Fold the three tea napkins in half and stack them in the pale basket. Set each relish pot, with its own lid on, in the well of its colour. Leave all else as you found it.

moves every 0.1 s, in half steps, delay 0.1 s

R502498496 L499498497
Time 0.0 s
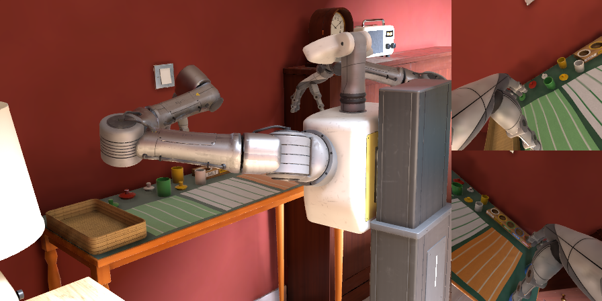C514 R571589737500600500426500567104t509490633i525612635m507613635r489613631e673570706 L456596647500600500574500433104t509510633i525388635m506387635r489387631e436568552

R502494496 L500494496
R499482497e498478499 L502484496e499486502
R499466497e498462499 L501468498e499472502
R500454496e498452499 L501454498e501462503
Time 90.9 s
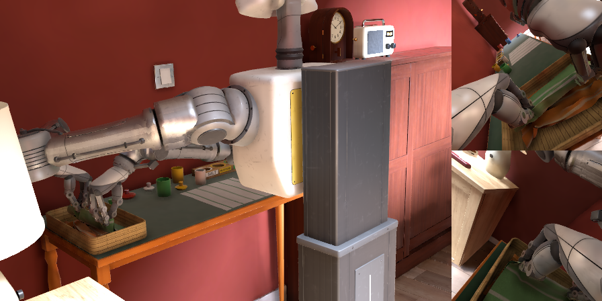C514 R410633593489599491426486434000t517538634i524550634m508551635r488551632e506601662 L386633622500600500425500433000t517458633i526448635m508450635r488449631e393569526

R496508494496500504500t504535483 L496506494t504467483
R496508494495500506500t504535483 L495508493t504467484
R495510493494500508500t504535483 L495510493498498499500t504467484
R495512493491500509500t504535483 L493512492t504467483
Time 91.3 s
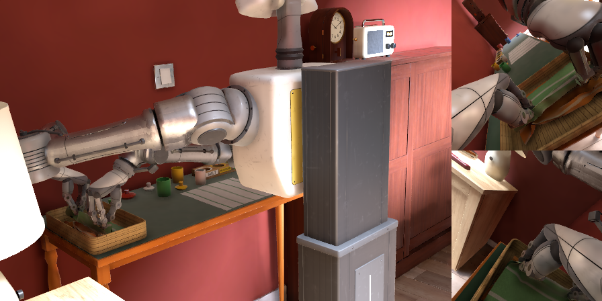C514 R409635591486598487427481434000t517538634i524550634m508551635r488551632e507603661 L385635620500600500425500433000t517458633i526448635m508450635r488449631e393570525

R495514493491500509500t504535483 L493512492500500500500t504467483
R496514494494500508500t504535483 L496512491t504467483
R496514494494500508500t504535483 L496514491t504467483
R498512495493500510500t504535483 L496512494t504467483
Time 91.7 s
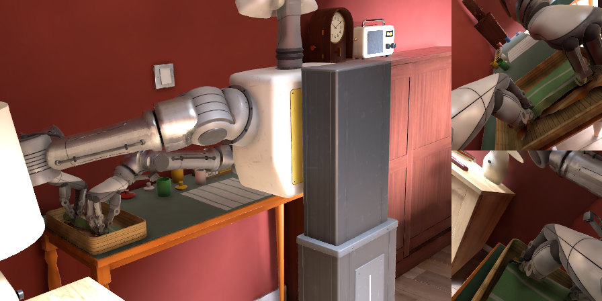C514 R407638589480596482428473435000t517538634i524550634m508551635r488551632e509608659 L383638619500600500426500433000t517458633i526448635m508450635r488449631e393571525

R497512496494500508500t504535483 L497510496t504467484
R499510497495500506500t504535483 L499508497t504467484
R499506497496500504500t504535483 L499506497t504467483
R501504498t504535483 L501504498t504467483
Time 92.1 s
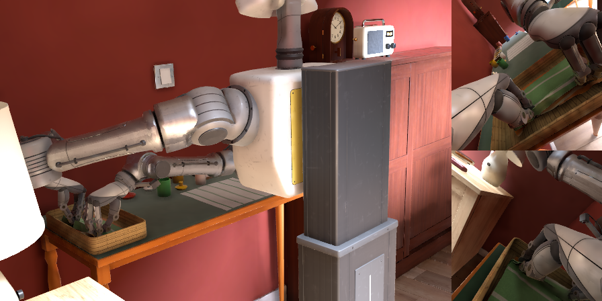C514 R406641589476594477430467437000t517538634i524550634m508551635r488551632e512611658 L382641618500600500426500433000t517458633i526448635m508450635r488449631e393572525

Rt504535483 Lt504467483
Rt504535483 L503498499t504467483
Rt504535483 Lt504467483
Rt504535483 Lt504467484
Rt504535483 Lt504467484
Rt504535483 Lt504467483
R504496500t504535483 Lt504467483
Rt504535483 Lt504467483
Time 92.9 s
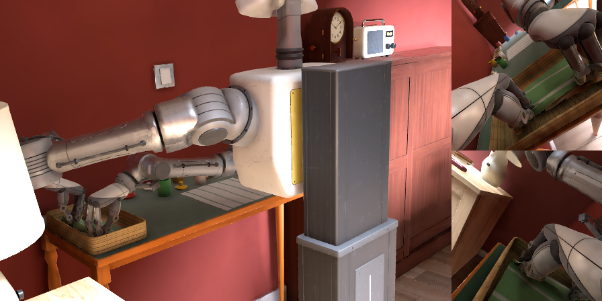C514 R406641588475594477430466437000t517538634i524550634m508551635r488551632e512612657 L382641618500600500426500433000t517458633i526448635m508450635r488449631e393573525

Rt504535483 Lt504467483
R503498499t504535483 Lt504467483
Rt504535483 Lt504467484
Rt504535483 Lt504467484
Rt504534484 Lt504468484
Rt503530487i496485492m497492495r500502500 Lt503472487i494517492m498507496r500498500
Rt501516494i499499499m499502498r500508500 Lt501487494i498503497m499497498r500491501
Rt500500499i501513501m499512500r500513500 Lt499504500i500489500m499485501r500486500
Rt499494501i501516502m500512501r501510500 Lt498510501i499485500m499484501r500490500
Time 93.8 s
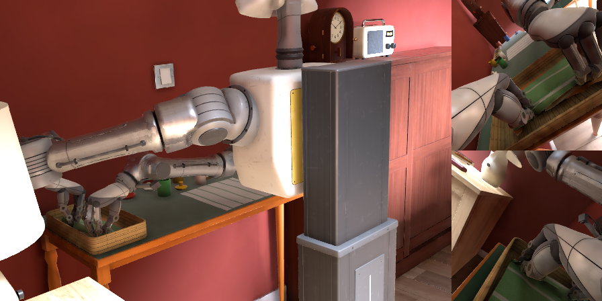C514 R406641588475594477430466437000t517539633i524552635m506552635r488554631e512612657 L382641618500600500426500433000t517457633i526447635m508449635r488446631e393573525

Rt498491502i501518501m499515501r500509500 Lt498513503i499485500m499485501r500491500
Rt499493502i500509500m500508501r500506500 Lt498508501i499491500m499493500
Rt500498500i500502499m500504500 Li499498500m500498500r500496500
Li500501500m500501500
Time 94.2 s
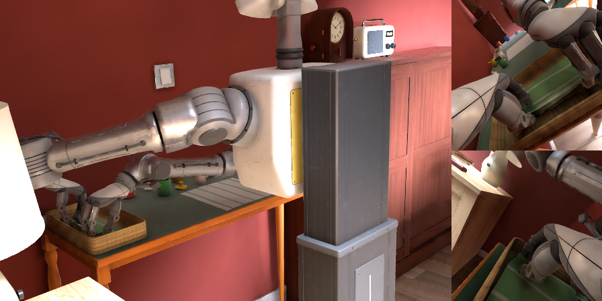C514 R406641588475594477430466437020t516533635i525570636m506568636r489567631e512612657 L382641618500600500426500433021t516468635i525430635m506430635r488433632e393573525

Ri500498500 Lt500499500
hold
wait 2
R503490499i500501500r500501500 L501490498t500501500
R503480499504502497500t500498500i500502500m500501500r500502500 L501480498t500502500i500499500m500499500r500499500
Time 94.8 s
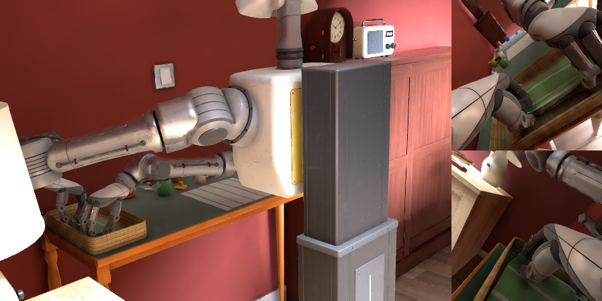C514 R406641588475594477430466437019t516533634i525568636m506568635r489568631e512612657 L382641618500600500426500433019t516467634i525431635m506431635r488431631e393573525

R503470499504502496500 L501468498
R503462499505500494500m500502500 L501460498t500502500i500498500m500498500r500498500
R504458500508500493500t500498500i500502500m500502500r500502500 L503458499r500498500
R506458501509500491500m500502500 L504458502t500502500i500498500m500498500r500498500
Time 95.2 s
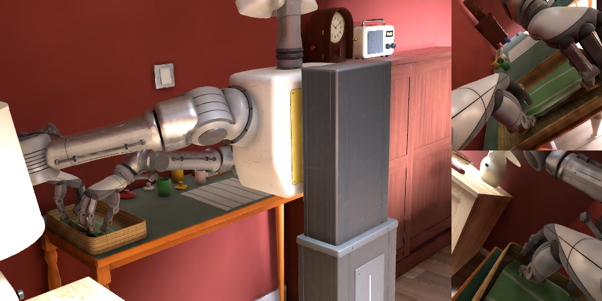C514 R406635589478596480429471436022t515531634i525570636m506570635r488570631e510609658 L381635617500600500426500433023t515469634i525430635m507430635r488430631e393570524

R509460505510500489500t500498500i500502500m500503500r500502500 L505460503m500498500r500498500e496478504
R513462509510500489500m500502500 L511462505i500498500
R521462513510500489500t500497500i500503500m500503500r500503500 L517464511500502500500t500502500i500498500m500498500r500498500
R525464517511500488500t500498500i500502500m500501500r500502500 L520464514
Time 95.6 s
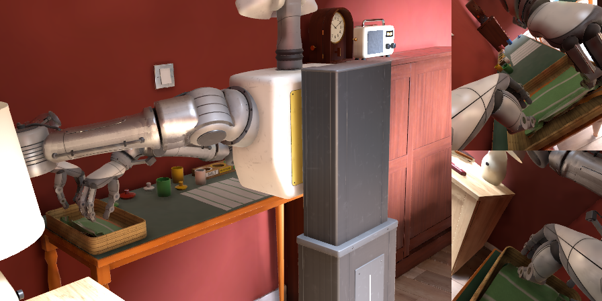C514 R408627590485598487427481435027t515529634i525572636m506573635r488573631e505601661 L383627618500600500426500433027t515471634i525428635m507428635r488427631e392565523

R531468522511500488500t499497500i500503500m500503500r500503500 L524466519t499503500i500497500m500497500r500497500
R535470524511500488500i500501500m500501500r500501500 L526470520t500502500i500499500m500498500r500498500
R534474522511500488500t500497500i500502500m500503500r500502500 L526476520t500503500i500497500m500497500r500497500
R530480520508500488500t500499500m500501500 L524480519i500499500m500499500
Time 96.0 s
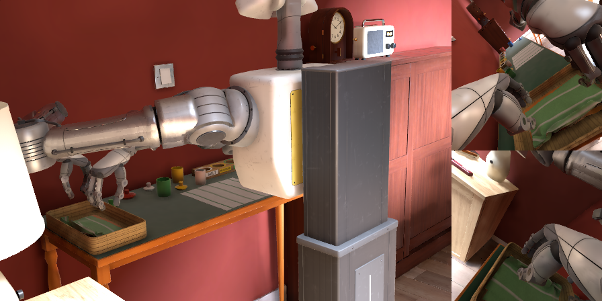C514 R415621595494600495425493434032t515526634i525575636m506575636r488575632e504594665 L387620622500600500425500434032t515473634i525425635m507425635r488425631e392563525

R524486514506500492500t500498500i500502500m500502500r500502500 L520488514i500498500m500498500
R519492512504500496500 L515492510t500501500m500499500
R511494505 L511494505
R506496501501500498500
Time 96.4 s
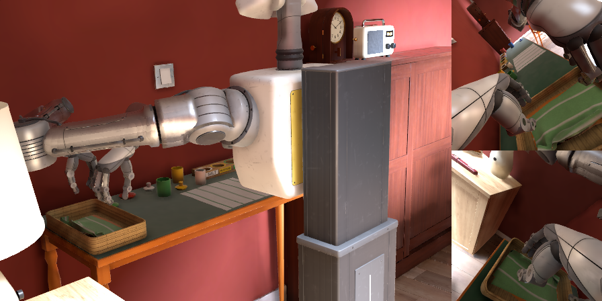C514 R419618599499600500425499434036t514525634i525577636m506577636r488577632e504590669 L390618625500600500425500434036t514475634i525423635m507423635r488423631e392563527

R503498499
hold
hold
hold
R500504500496500504500i500499500m500499500r500497500 L504504497496500503500t500498500i500503500m500503500r500502500
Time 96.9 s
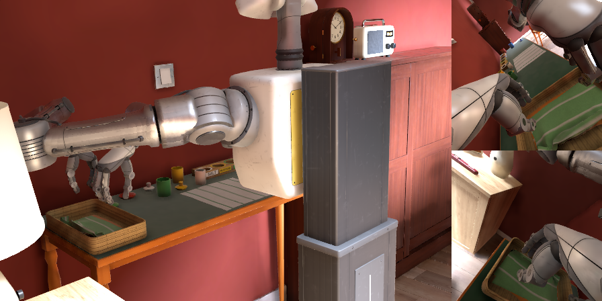C514 R419618599500600500425500434036t514524634i525577636m506577636r488577632e504590669 L390618625500600500425500434036t514475634i525423635m507423635r488423631e391563527

R496512500493500510500t500507499i499495499m500498499r500493500 L504512496495500506500t500494499m500502499r500505500
R492522503488500514500t500501500i500498500m500498500r500498500 L505520494493500510500t500499500i500501500m500501500r500502500
R488528501484500519500t501504500i500496500m500495500r500497500 L505526491492498512500t500497500i500502500m500504500r500503500
R486534502483500521500t501505500i500494500m500493500r500496500 L504534488489498512500t501495500i500505500m500507500r500505500
